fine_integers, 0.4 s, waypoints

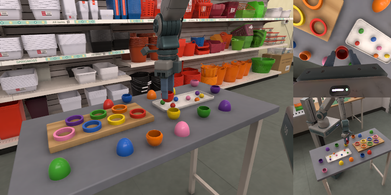R 507 -134 90, -2 -1 -100, -1 -100 1, 44. Base. Camera 291 424 304, 44 -82 -36, -89 -46 -4
50732,-13429,9032,31353,-133,-253,4442,0,0,0

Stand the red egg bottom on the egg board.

57276,-7493,8515,31329,-142,-61,4178,2,0,-2
